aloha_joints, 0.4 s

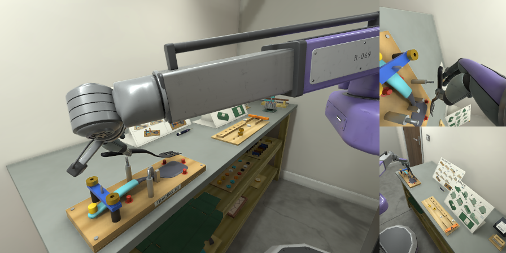R joints -46 81 214 -57 -87 51, 639 354 143, -2 -64 -77, 98 -17 12, 16, tips 15 32 122, 24 65 123, 6 61 122, -8 29 64, -17 31 57. Torso joints 704. Base. Camera 282 664 358, 43 -84 -32, -89 -46 -1
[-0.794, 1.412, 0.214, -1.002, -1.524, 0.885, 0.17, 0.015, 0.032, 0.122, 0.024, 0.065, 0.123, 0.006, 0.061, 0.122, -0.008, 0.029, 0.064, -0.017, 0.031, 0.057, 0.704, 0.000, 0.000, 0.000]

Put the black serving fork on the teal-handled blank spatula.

[-0.837, 1.405, 0.232, -0.934, -1.544, 0.900, 0.01, 0.017, 0.044, 0.118, 0.022, 0.053, 0.120, 0.006, 0.062, 0.122, -0.008, 0.029, 0.063, -0.016, 0.031, 0.057, 0.704, 0.000, 0.000, 0.000]
